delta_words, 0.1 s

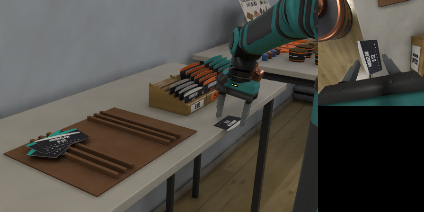R 220 416 1055, -10 99 7, -82 -12 56, 65. Camera 430, 1 34 94, 100 -2 0

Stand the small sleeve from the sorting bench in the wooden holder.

R right 6 up 4 near 4 tipaway 8 cw 1 tipleft 11
